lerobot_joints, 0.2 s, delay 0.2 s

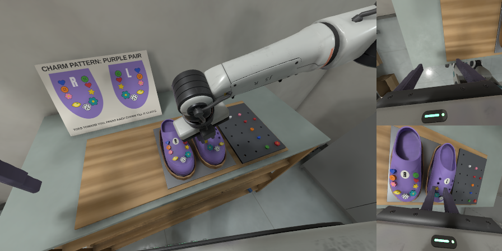R joints 108 20 -108 116 -96 88 80, 417 -106 949, 29 -26 -92, 22 -92 32, 26. L joints 107 94 -85 135 -75 106 -124, 271 369 1022, 0 0 -100, 22 -98 0, 110. Torso joints 368. Base. Head -7 49. Camera 147 -9 1334, 65 -8 -76, -12 -99 0
{"right_j1.pos": 108.0, "right_j2.pos": 19.6, "right_j3.pos": -108.5, "right_j4.pos": 116.5, "right_j5.pos": -95.7, "right_j6.pos": 88.0, "right_j7.pos": 80.0, "right_grip.pos": 20, "left_j1.pos": 107.0, "left_j2.pos": 93.7, "left_j3.pos": -85.4, "left_j4.pos": 135.1, "left_j5.pos": -75.1, "left_j6.pos": 105.9, "left_j7.pos": -123.8, "left_grip.pos": 86, "t1.pos": 367.9, "forward.pos": 0.0, "left.pos": 0.0, "turn_left.pos": 0.0, "pan.pos": -7.0, "tilt.pos": 49.2}

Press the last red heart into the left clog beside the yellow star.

{"right_j1.pos": 110.1, "right_j2.pos": 34.4, "right_j3.pos": -108.0, "right_j4.pos": 112.8, "right_j5.pos": -91.5, "right_j6.pos": 85.6, "right_j7.pos": 61.9, "right_grip.pos": 20, "left_j1.pos": 106.8, "left_j2.pos": 93.8, "left_j3.pos": -85.5, "left_j4.pos": 135.2, "left_j5.pos": -75.4, "left_j6.pos": 105.6, "left_j7.pos": -123.9, "left_grip.pos": 86, "t1.pos": 369.1, "forward.pos": 0.0, "left.pos": -0.1, "turn_left.pos": 0.0, "pan.pos": -7.0, "tilt.pos": 49.2}
